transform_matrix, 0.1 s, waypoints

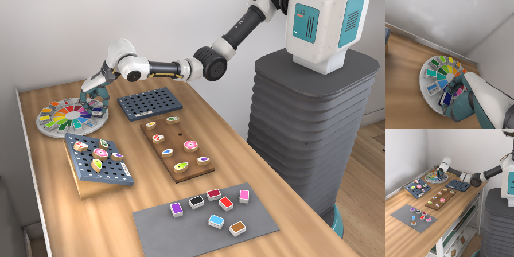R 667 -349 42, 0 0 -100, 75 -66 0, 28, tips 15 25 124, 24 68 125, 6 68 125, -10 43 56, -22 42 51. Base. Camera 1050 650 703, -50 -64 -58, -79 62 1
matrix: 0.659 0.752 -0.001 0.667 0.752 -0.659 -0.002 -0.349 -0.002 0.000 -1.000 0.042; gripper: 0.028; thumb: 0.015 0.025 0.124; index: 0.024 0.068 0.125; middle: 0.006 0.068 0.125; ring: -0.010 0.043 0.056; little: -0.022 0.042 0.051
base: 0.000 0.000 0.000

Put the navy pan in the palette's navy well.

matrix: 0.666 0.746 -0.002 0.666 0.746 -0.666 -0.001 -0.349 -0.002 -0.001 -1.000 0.038; gripper: 0.013; thumb: 0.016 0.035 0.122; index: 0.024 0.064 0.124; middle: 0.006 0.064 0.124; ring: -0.010 0.042 0.056; little: -0.022 0.042 0.050
